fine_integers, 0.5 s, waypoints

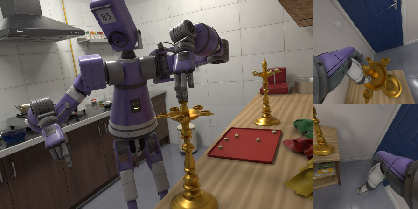R 381 -331 194, 0 26 -97, 100 0 0, 52, tips 15 1 125, 15 93 126, 6 43 74, -10 40 66. L 554 43 375, -1 1 -100, -88 47 1, 33, tips 13 -22 124, 23 -71 126, 6 -69 125, -10 -42 57. Base. Camera 1231 -257 505, -94 29 -19, 32 94 -12
38087,-33078,19351,-20796,-20862,-2706,5180,1531,118,12473,1505,9269,12577,626,4328,7416,-993,4024,6597,55371,4262,37544,16198,-26860,-197,3253,1312,-2235,12391,2311,-7083,12596,579,-6892,12527,-998,-4185,5691,0,0,0

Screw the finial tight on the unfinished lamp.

38086,-33097,19287,-20797,-20857,-2697,5213,1533,87,12470,1511,9244,12574,627,4394,7368,-992,4023,6573,55438,4269,37583,26379,-17011,-61,2869,1492,-2551,12447,2356,-6708,12547,680,-6728,12548,-994,-3983,6589,-7,9,1
